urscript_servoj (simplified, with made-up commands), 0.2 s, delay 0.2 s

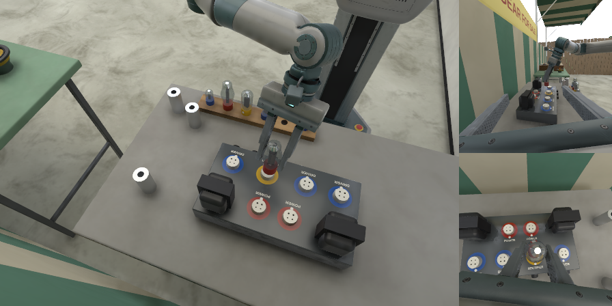R joints 87 25 -84 95 -116 89 -104, 729 -97 176, 41 -5 -91, -12 -99 0, 45. L joints 31 40 4 82 117 -83 125, 660 340 253, 32 -94 -7, -94 -33 11, 128. Torso joints 652. Base. Camera 1045 -39 701, -47 -25 -85, -44 90 -2
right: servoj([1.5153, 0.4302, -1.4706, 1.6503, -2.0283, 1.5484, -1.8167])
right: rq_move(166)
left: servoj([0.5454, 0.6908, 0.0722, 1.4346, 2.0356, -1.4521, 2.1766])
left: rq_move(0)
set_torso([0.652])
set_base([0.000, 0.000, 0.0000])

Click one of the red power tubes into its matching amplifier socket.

right: servoj([1.5286, 0.2704, -1.4828, 1.2772, -2.0579, 1.5096, -1.8435])
right: rq_move(186)
left: servoj([0.5445, 0.6909, 0.0729, 1.4372, 2.0361, -1.4517, 2.1777])
set_base([0.000, 0.000, 0.0002])
